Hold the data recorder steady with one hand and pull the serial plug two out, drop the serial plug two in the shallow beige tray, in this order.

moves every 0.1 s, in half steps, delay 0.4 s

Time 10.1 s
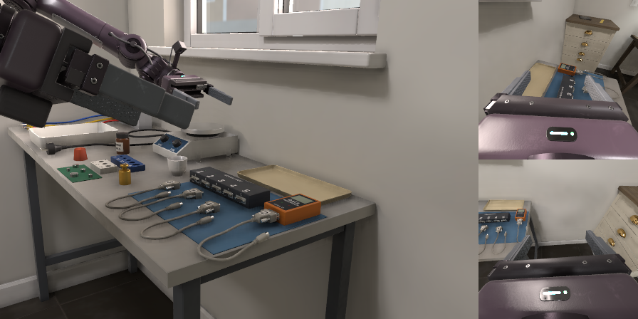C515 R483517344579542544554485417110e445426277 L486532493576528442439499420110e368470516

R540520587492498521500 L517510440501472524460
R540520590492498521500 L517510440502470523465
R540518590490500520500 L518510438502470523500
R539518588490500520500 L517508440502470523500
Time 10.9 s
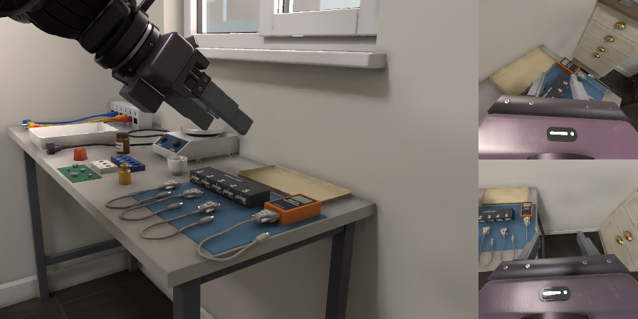C515 R498524376566564539558489419074e452440279 L494536472580552469472487405048e368475513

R535518579490500520500e575556598 L514506445502468515500
R537518583490500520500 L516508441502468515500
R537520587489500521500 L516508441505466515500
R537520587489500521500 L512508439506466513500
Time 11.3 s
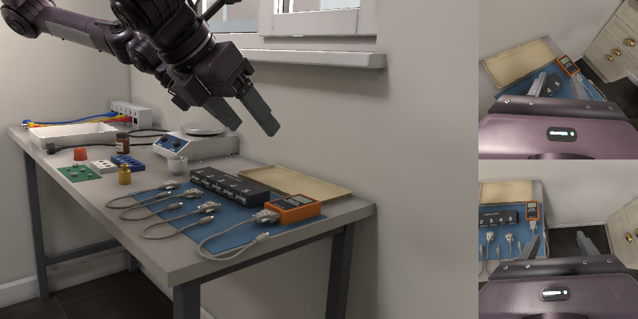C515 R507528394557575535559492420074e465453290 L497538460577562488495486401048e374484507

R537518587490500520500 L512506439504466512500
R539516588490500520500 L512506439504464512500
R539516588490500520500 L511506438505464510500
R538516586490500520500 L511506441506466509500
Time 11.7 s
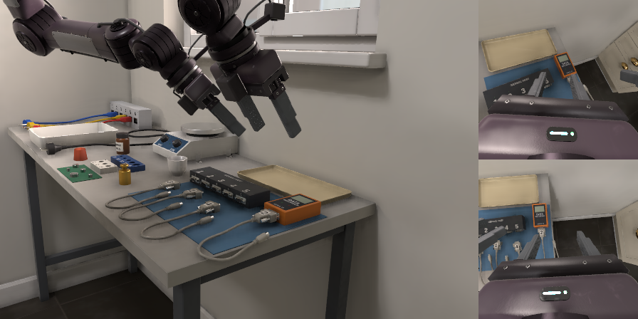C515 R517533413545585528560495420074e480464313 L502540446570571508522489403048e386494495

R532514572492500516500 L509502449506470506500
R522508554494500510500 L506500461505476503500
R513504532496500507500 L502500475503486502500
R504500512 L498498489
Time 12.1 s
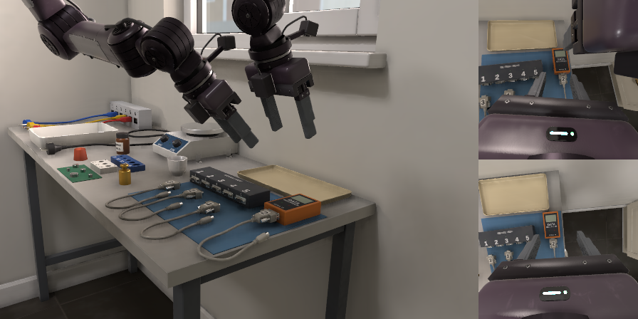C515 R526537433531593522561498420074e487467342 L505542433559576528548496412048e406495482

hold
L497498501500500500500
hold
hold
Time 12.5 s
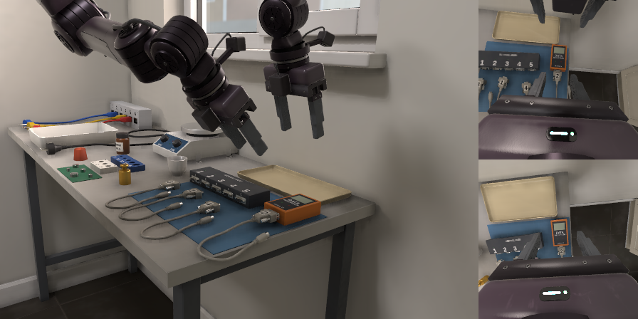C515 R531539444523596517561500420074e487464362 L507543425551576539561500421048e418492470

hold
hold
R494496498
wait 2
L497498501
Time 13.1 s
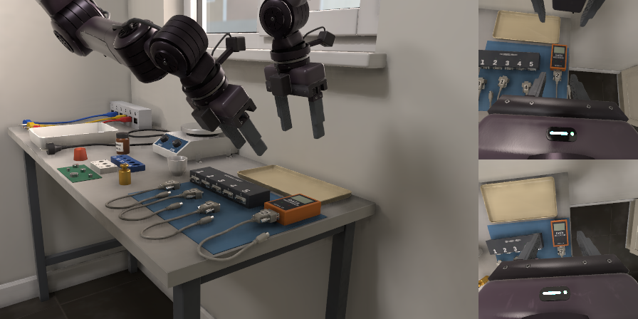C515 R531539444523596518561500420074e487464363 L507543425551576539561500421048e418492470

hold
R497500501
R497508501e501508506 L497508501e499512494
R496522500e501522506 L497522501e499528494
R497536501e500536504 L497538501e499540497
R498546499e498544506 L498548499e498544496
